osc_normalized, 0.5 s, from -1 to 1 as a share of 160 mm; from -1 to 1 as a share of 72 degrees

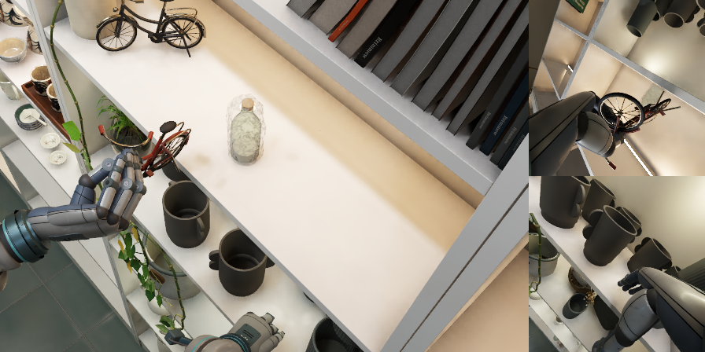R 408 -123 40, 0 0 -100, 100 0 0, 93, tips 15 -10 122, 21 103 119, 4 105 123, -13 105 119, -28 101 98. L 380 60 484, 93 19 32, -21 98 5, 0, tips 15 -41 121, 21 -57 122, 4 -54 122, -12 -53 119, -27 -55 107. Camera 95 -308 1098, 50 29 -82, 58 -81 7

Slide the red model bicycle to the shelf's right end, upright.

[0.000, 0.000, 0.000, 0.000, 0.000, 0.000, -1.00, 0.000, 0.000, 0.000, 0.000, 0.000, 0.000, 0.000, 0.000, 0.000, 0.000, 0.000, 0.000, 0.000, 0.000, 0.000, 0.134, -0.580, -0.004, 0.000, 0.000, -0.131, 1.00, 0.000, 0.000, 0.000, 0.000, 0.000, 0.000, 0.000, 0.000, 0.000, 0.000, 0.000, 0.000, 0.000, 0.000, 0.000]
